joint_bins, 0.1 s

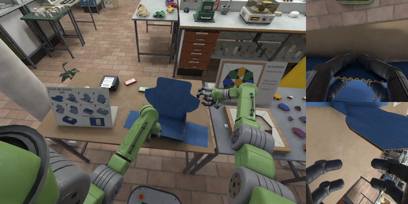R joints 13 37 27 22 80 -100 -70, 703 -153 154, 25 71 -66, 2 68 74, 44, tips 18 -30 130, 18 30 130, -18 30 131, -18 -30 130. L joints -14 -29 64 62 39 -110 -41, 449 89 39, 10 -9 -99, 2 100 -8, 3, tips 18 10 147, 18 -9 147, -18 -9 147, -18 10 146. Torso joints 763. Base. Camera 108 16 803, 60 14 -79, 22 -97 0

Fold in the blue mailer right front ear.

128 130 127 127 128 128 128 88 128 128 128 128 128 128 128 128 128 128 128 128 129 139 123 117 130 127 127 5 128 128 128 128 128 128 128 128 128 128 128 128 128 128 128 128
